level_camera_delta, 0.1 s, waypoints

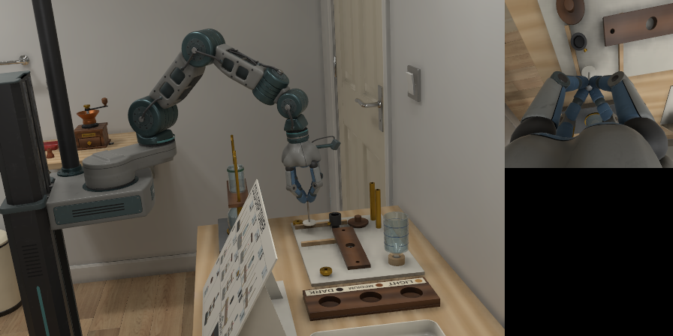R 103 573 1572, 8 100 -1, -78 6 -62, 9, tips 0 -14 157, 14 0 157, 0 14 157, -14 0 157. Base. Camera 692, -2 29 96, 100 8 0

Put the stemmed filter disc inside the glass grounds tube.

R468432499500500500491t500507496i488500494m500488493r512500494 B500500501
